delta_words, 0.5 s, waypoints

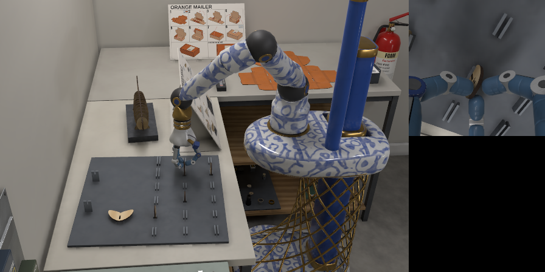R -66 980 1370, 1 99 -13, -100 1 -4, 12, tips 0 -13 133, 13 8 133, -13 7 133. Base. Camera 1030, 0 53 85, 100 -1 0

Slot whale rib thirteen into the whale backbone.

R right 1 down 3 tipaway 0 close 12t500514491i483490487m518490486
